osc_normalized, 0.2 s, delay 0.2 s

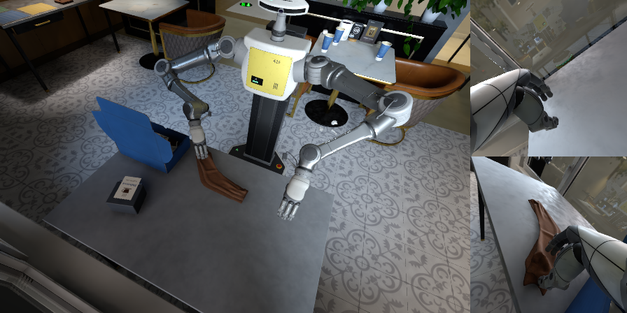R 491 -175 32, 1 10 -100, 78 62 7, 59, tips 12 13 134, 25 88 135, 7 88 136, -11 89 131. L 700 313 163, 21 0 -98, -98 -1 -21, 45, tips 14 -20 134, 25 -81 135, 7 -82 135, -11 -82 131. Base. Camera 1178 273 947, -61 -23 -76, -42 90 6

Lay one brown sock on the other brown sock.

[-0.002, 0.000, -0.004, 0.000, 0.000, 0.000, -0.08, 0.005, 0.016, -0.001, 0.000, -0.011, 0.000, 0.000, -0.011, 0.000, 0.000, -0.011, 0.000, 0.000, 0.000, 0.000, 0.000, 0.000, 0.000, 0.12, 0.000, 0.000, 0.000, 0.000, 0.000, 0.000, 0.000, 0.000, 0.000, 0.000, 0.000, 0.000, 0.000, 0.000, 0.000]
